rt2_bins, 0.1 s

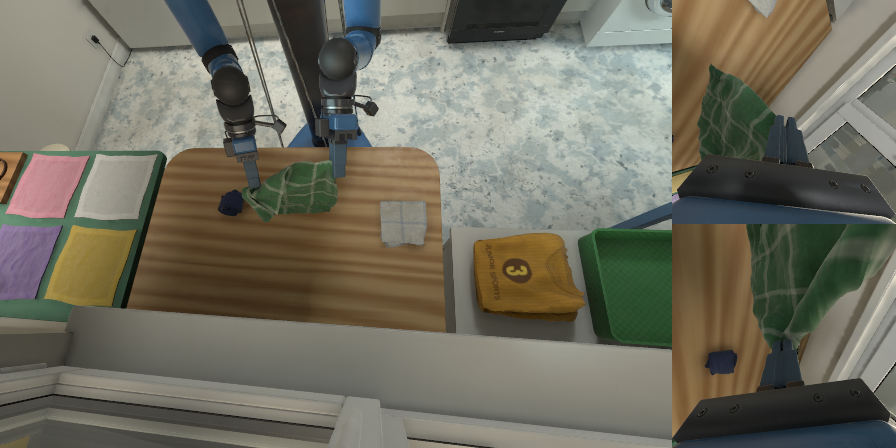R 493 -36 370, 60 1 -80, 73 41 55, 2. L 490 182 424, 76 -2 -65, 58 48 66, 4. Base. Camera 812 276 1028, -31 -14 -94, -8 99 -12

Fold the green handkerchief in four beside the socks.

0 126 128 122 134 129 122 252 126 127 128 137 127 124 255 128 128 128
